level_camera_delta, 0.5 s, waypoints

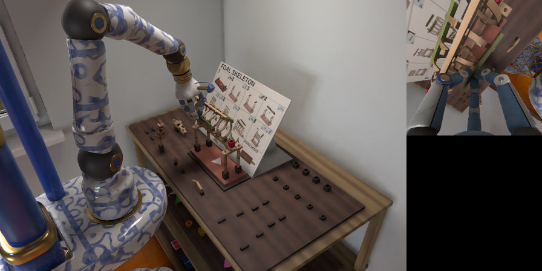R -61 589 977, 20 98 10, -81 22 -55, 3, tips 0 -12 147, 7 5 146, -7 4 146. Base. Camera 833, -3 57 82, 100 6 0

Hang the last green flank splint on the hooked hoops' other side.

R499512501501501497497t500509496i496493496m504494497 B500500500
